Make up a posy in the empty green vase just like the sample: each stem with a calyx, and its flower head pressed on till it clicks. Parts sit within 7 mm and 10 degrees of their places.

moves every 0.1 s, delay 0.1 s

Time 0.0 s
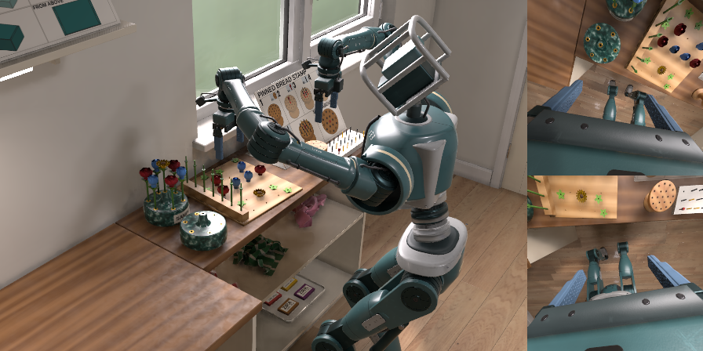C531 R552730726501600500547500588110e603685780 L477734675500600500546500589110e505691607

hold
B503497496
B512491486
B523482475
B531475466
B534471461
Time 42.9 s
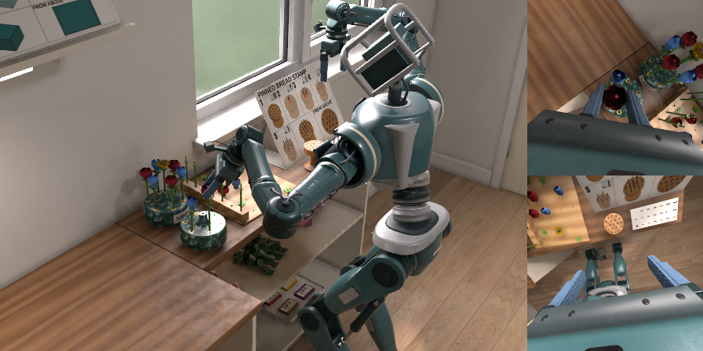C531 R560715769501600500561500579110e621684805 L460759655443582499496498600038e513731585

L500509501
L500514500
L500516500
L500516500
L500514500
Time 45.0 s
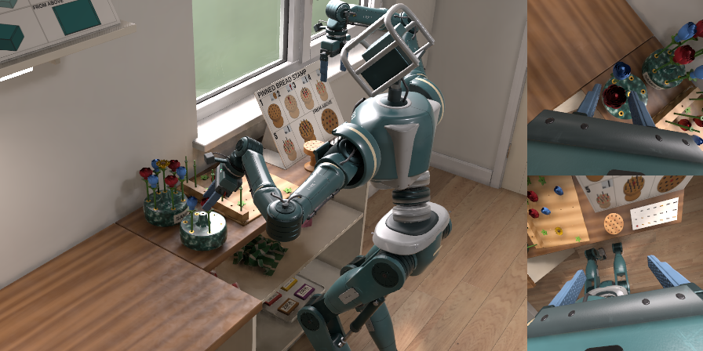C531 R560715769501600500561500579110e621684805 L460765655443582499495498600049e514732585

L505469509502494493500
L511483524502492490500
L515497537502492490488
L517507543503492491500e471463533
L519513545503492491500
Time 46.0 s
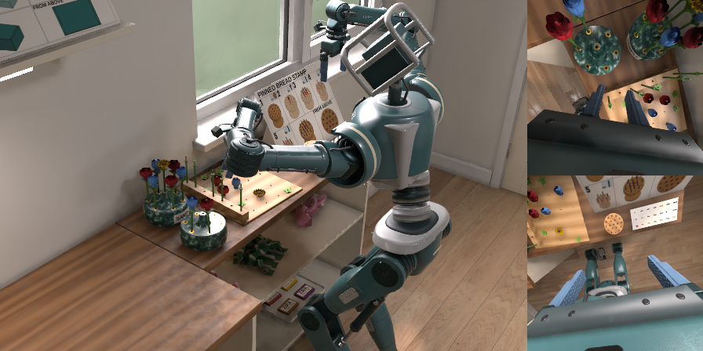C531 R560715769501600500561500579110e621683806 L475763690471595495469495595037e489705618

L517524542504492490500e489497542
L514533534504492489500
L510541523504492490500
L506547512504492491500
L502545504503493492500
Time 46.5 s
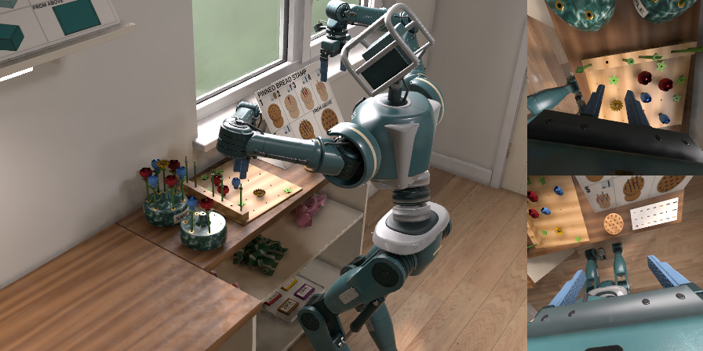C531 R560715770501600500561500579110e622684805 L484781711491600497452498588037e482710640

L501536501502495493500
L501524500502497496500
L500511500
hold
L500500500
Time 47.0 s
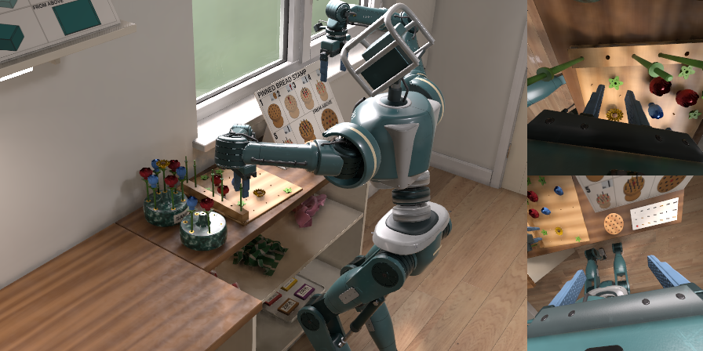C531 R560715769501600500561500579110e621684806 L484795712500600500446500584037e481716641

L500500500
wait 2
L499512499e499503502
L499524499e499506506
L499527499
L499521499
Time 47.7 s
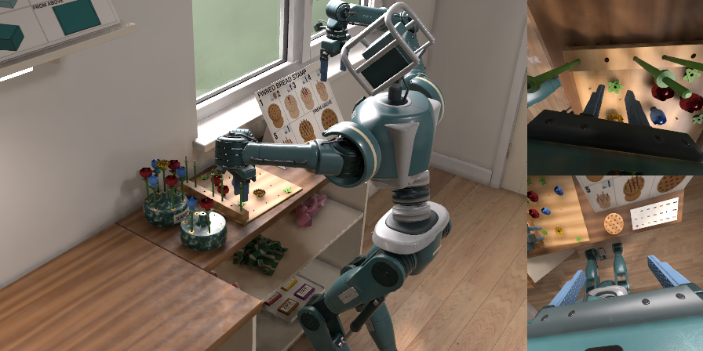C531 R561715769501600500561500579110e622684806 L484801711499600500446500584037e480717642

L500512499
hold
hold
L500500500500500499463
hold
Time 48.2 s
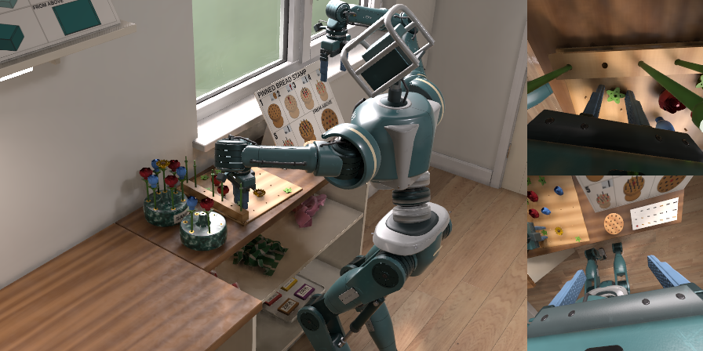C531 R560715769501600500561500579110e621684805 L484807711500600500446500584037e480720643

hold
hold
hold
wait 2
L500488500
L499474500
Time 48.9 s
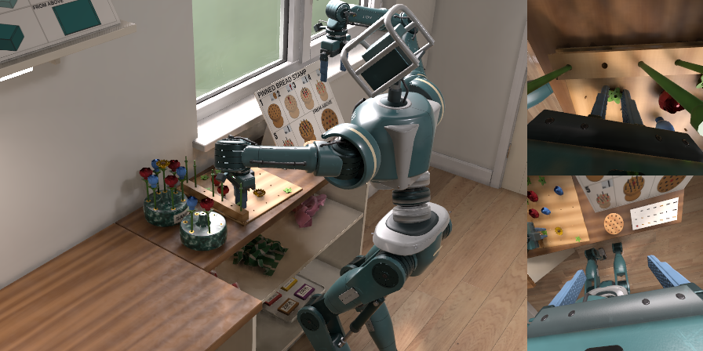C531 R560715769501600500561500579110e621684805 L484806711500600500446500584023e480719642

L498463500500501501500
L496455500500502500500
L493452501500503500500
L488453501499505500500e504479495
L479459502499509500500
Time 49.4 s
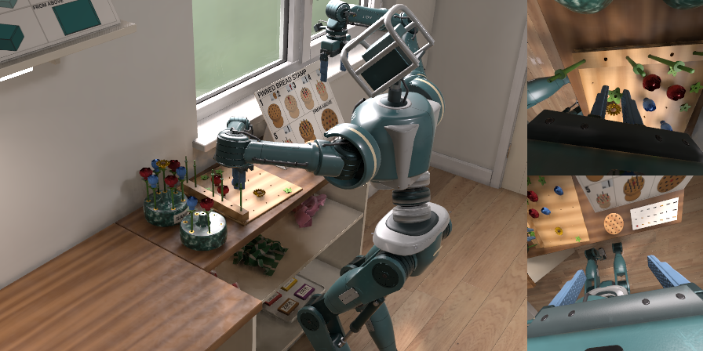C531 R561715769501600500561500579110e621684805 L481783711500600501449499586024e482710638

L472465503500512500500
L465474503500514500500
R500500500 L463483503500515500500
L469489503500513500500
L478493502500509501500
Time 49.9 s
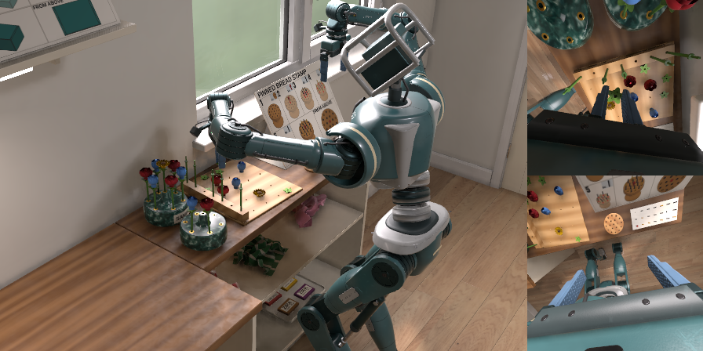C531 R561715769501600500561500579110e622684806 L464768713501600500472500596023e482707640

L488497501500505501500
hold
hold
hold
hold
L501507500
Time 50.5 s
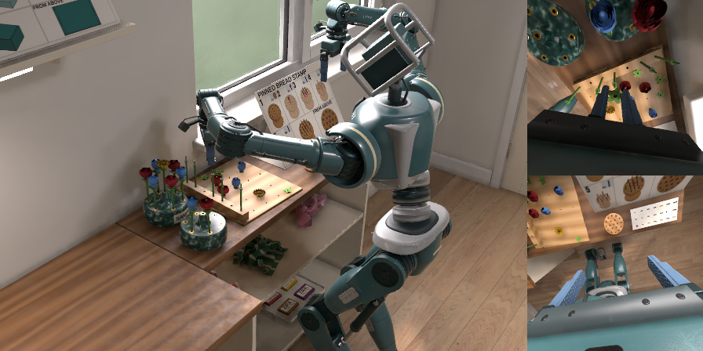C531 R561715769501600500561500579110e622684806 L460767713500600500478500598023e482707641

L502515500
L502518500
L501518500
L500517500
L499516500
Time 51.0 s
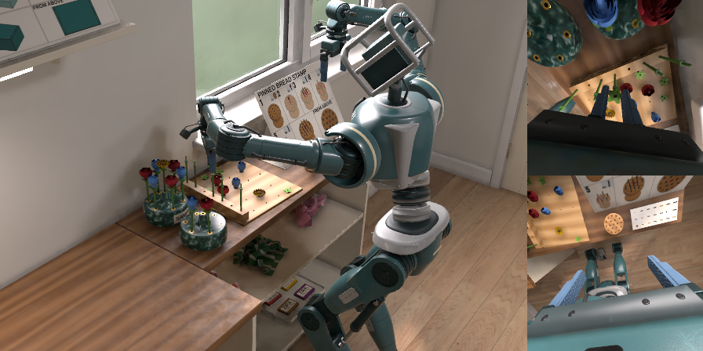C531 R561715769501600500561500579110e622684806 L461775713500600500478500598023e481711641

L500510500
L500503500
hold
hold
L500501500500500500512
hold
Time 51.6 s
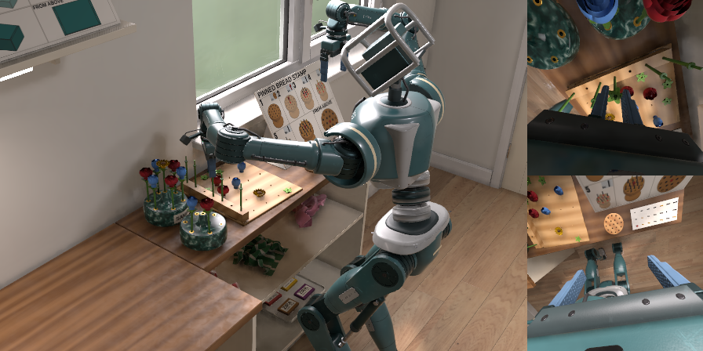C531 R561715769501600500561500579110e622684806 L461778713500600500478500598023e481712641

hold
hold
L500495501
L501485502499499501500e502489502
L506481510499498504500
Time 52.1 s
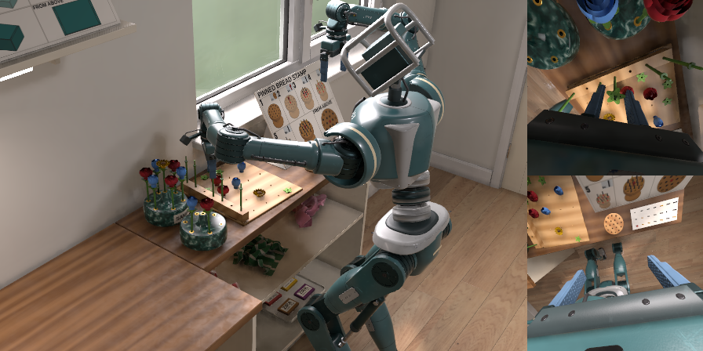C531 R560715769501600500561500579110e622684806 L461777713500600500478500597035e481710642

L513484522498496506500
L516498528497495507517
L514517526497494508500
L509534517497493509500
L504545509498494509500
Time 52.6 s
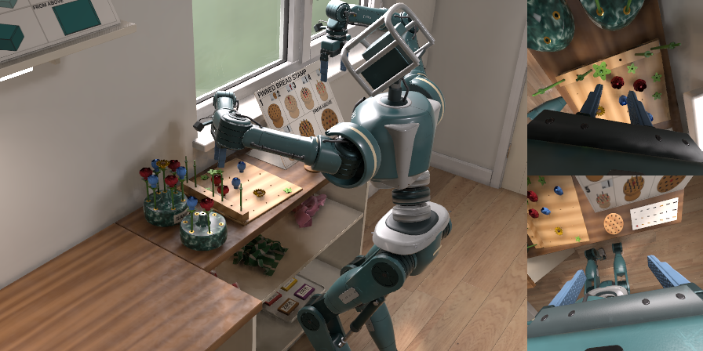C531 R561715770501600500561500579110e622684806 L467775724489599495470501595048e482707653

L501543505498495508500
L500534502499496506500
L500522500499498504500
L500509499
hold
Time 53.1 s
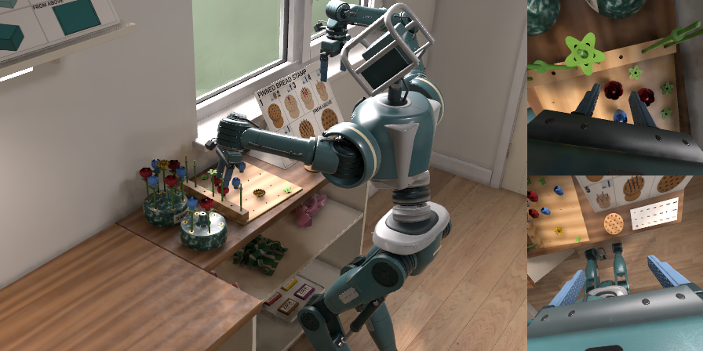C531 R561715769501600500561500579110e622684806 L468795727476597490462500592052e481714662

hold
hold
hold
L500509500e500502502
L500518499e500505504
L500521500
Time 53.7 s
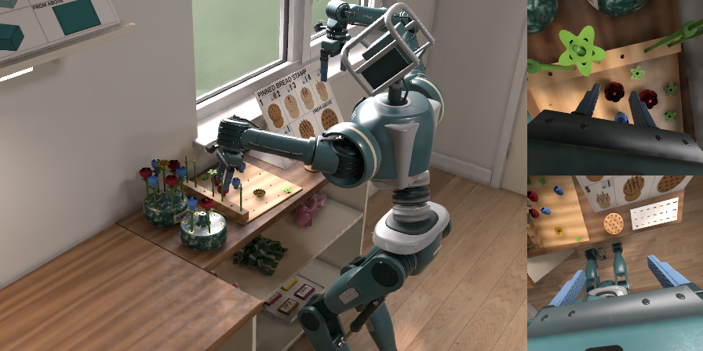C531 R561715769501600500561500579110e622683806 L468798726476597490462500593052e481715662

L500519500
L500511500
L500504500501499500500
hold
L500500500500500500460
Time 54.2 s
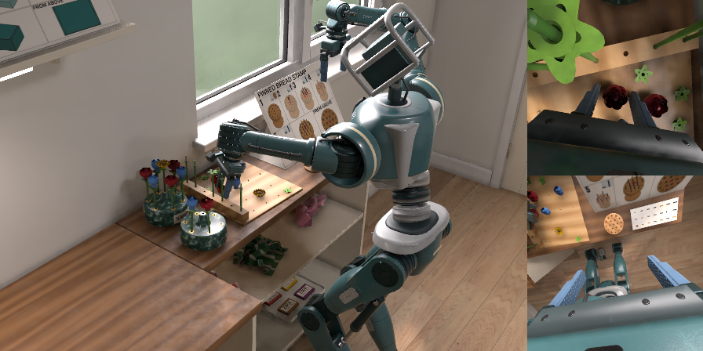C531 R561715769501600500561500579110e622684806 L468804726476597490461500592052e481718664

L500500500500500500460
L500500500500500500460
L500500500500500500490
L500500500500500500490
L500500500500500500490
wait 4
L500485500500502500500
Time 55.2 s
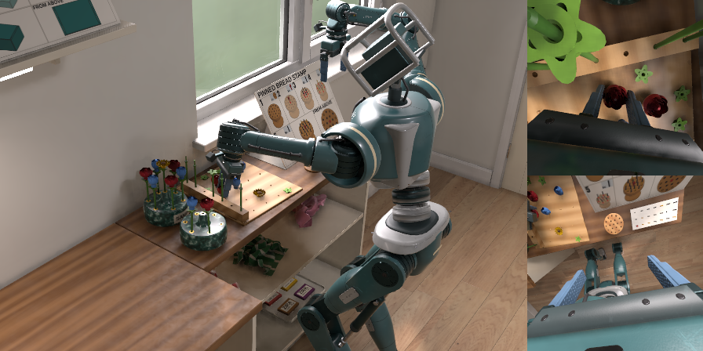C531 R561715769501600500561500579110e622684806 L468804726476597490461500592038e481718664

L500469500500505500500
L500456500500508500500
L499449500500511500500
L497445497500512500500
L496449492499512500500
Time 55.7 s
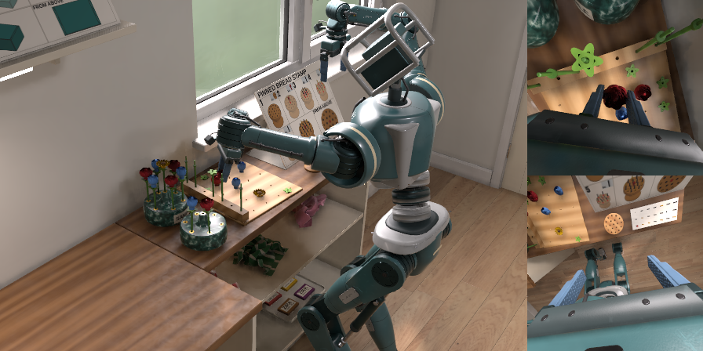C531 R561715769501600500561500579110e622684806 L467783726475597494475499597038e482707656

L491459483499511500500e504481474
L486473474500510500500
L485481473500508500500
L488486477500506500500
L494492487
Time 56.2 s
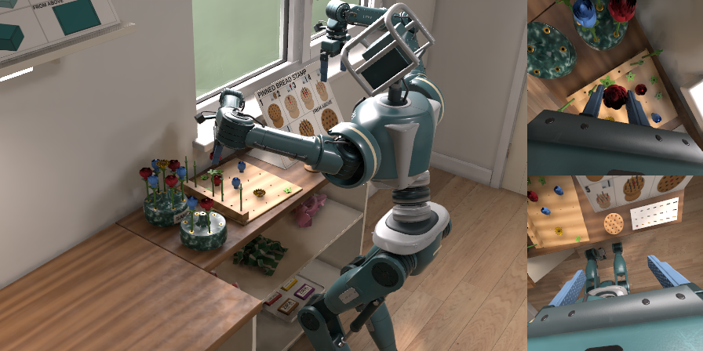C531 R560715769501600500561500579110e622684806 L461765715474597499494499600038e484702640

L498498496499501500500
hold
hold
hold
L499507501
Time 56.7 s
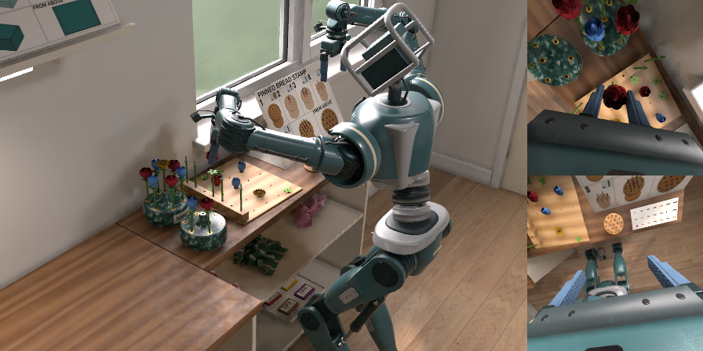C531 R561715770501600500561500579110e622684806 L460764713474597499496500600038e484702639

L499514503
L499518502
L500517501
L501517500
L500515500
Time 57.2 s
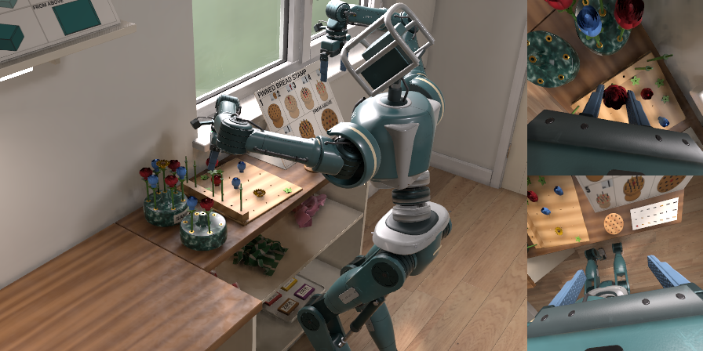C531 R561715769501600500561500579110e622684806 L460772714474597499496500600038e483705641

L500513499
L500511498
hold
hold
L500494499
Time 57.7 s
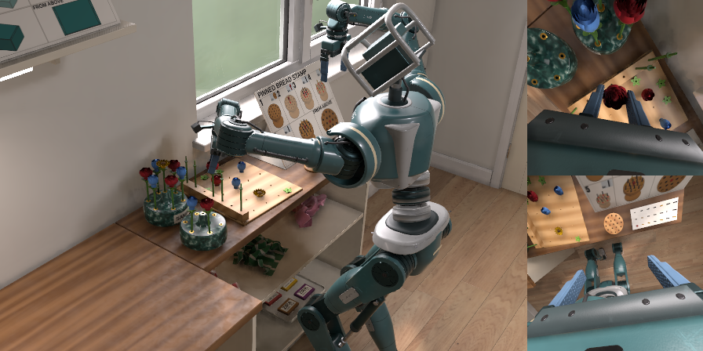C531 R561715769501600500561500579110e622684806 L460774714473596499496500600038e482706641

L500481498e503489498
L499468499500501500500
L499464497500504500500
L493473484500506500500
L487485469500508500500
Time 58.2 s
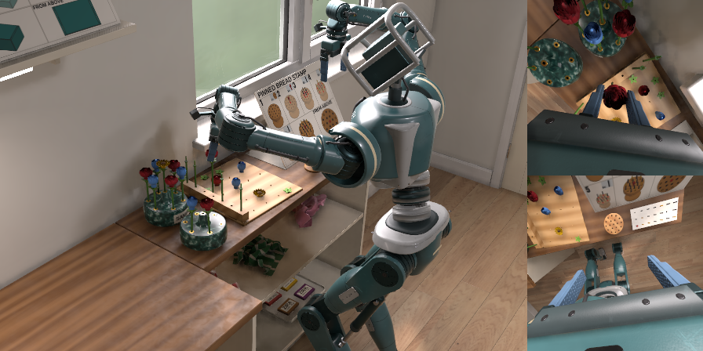C531 R561715770501600500561500579110e622683806 L460760712474597500500500600038e484701639

L483493460500509500500
L482496455500509501500
L481498453500509501500
L481499453500509500500
L481499454499509500500e516514465
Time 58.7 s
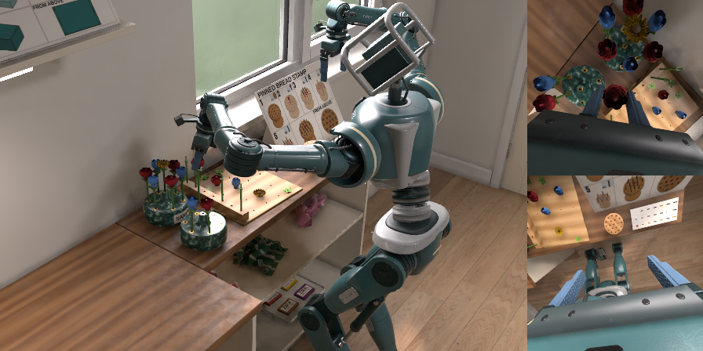C531 R561715769501600500561500579110e622683806 L450757688474597505517499599038e489707617

L481499456499508500500e516512470
L485499464500507500500
L489500475500505500500
L494500486
hold
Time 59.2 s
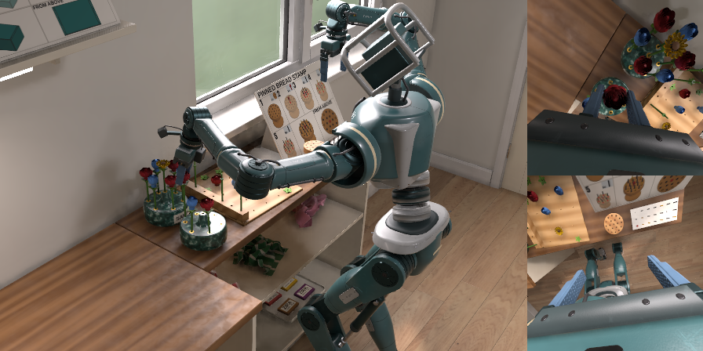C531 R561715769501600500561500579110e622684806 L442757669476597508530499596038e496714603

L500500500499500501500
hold
hold
L500505500501500499500
L500509500501500498500
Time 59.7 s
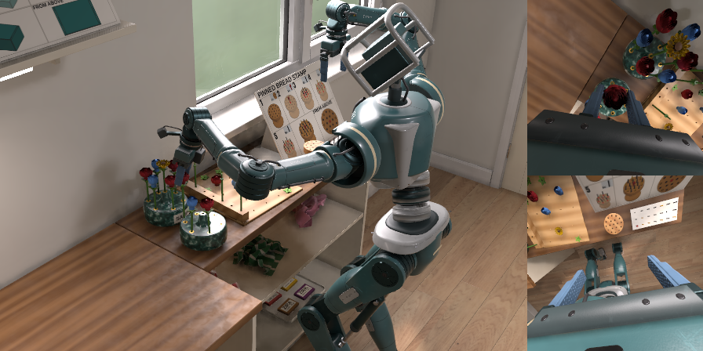C531 R561715769501600500561500579110e622684806 L442758669475597508530500595038e497715602

L500514499
L500518500
L500520500
L500519500
L500517500
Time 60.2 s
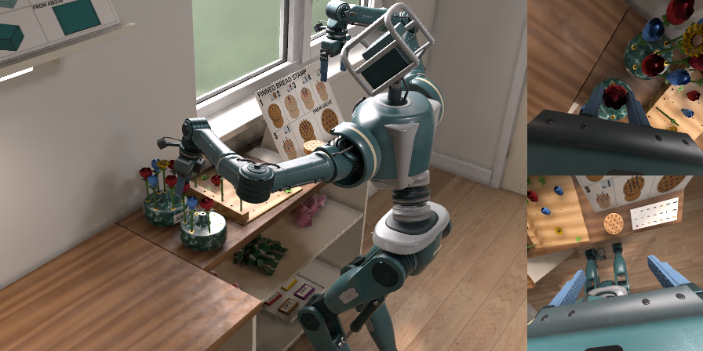C531 R561715769501600500561500579110e622684806 L442767668477597508530499595038e497717601

L500513500
L500507500
hold
hold
L500500500500500500511
hold
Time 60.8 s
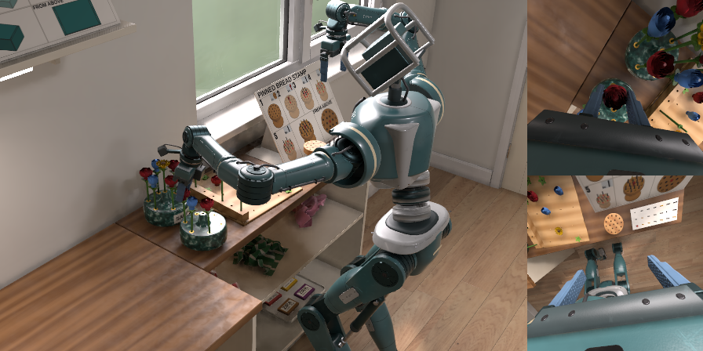C531 R561715769501600500561500579110e622684806 L442771668476597508530499595038e497718601

hold
hold
L500497500
L500486500
L500475501500499500500
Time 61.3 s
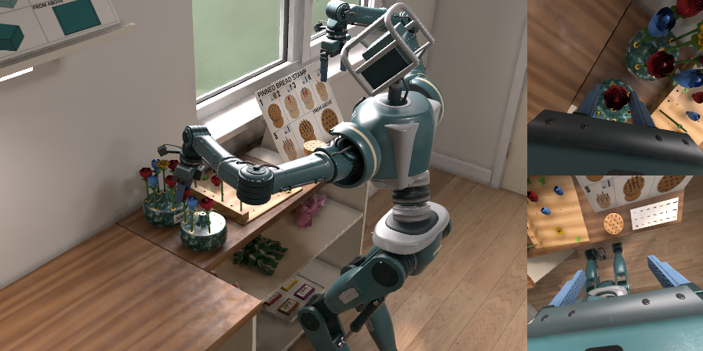C531 R561715769501600500561500579110e622684806 L442771668476597508530499595049e497718601

L501473503500496500500
L502477509500493500500
L504487524500490500500e490483518
L507497540500487500488
L509504548500487500500
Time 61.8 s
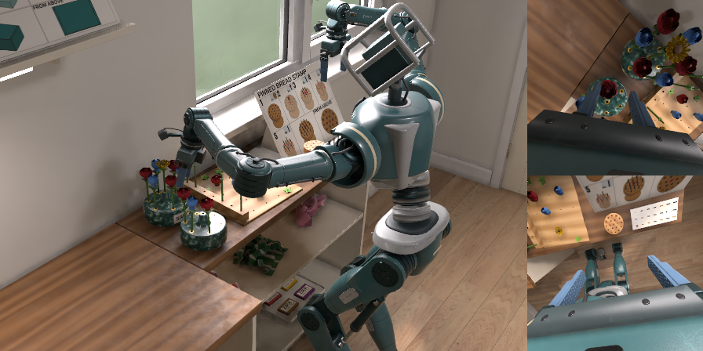C531 R561715769501600500561500579110e622683806 L443759674476597506520499598049e494712606

L510509549500487500500
L510509549500487500500
L510509550500487500500e487486550
L509509550500487500500
L509509549500487500500
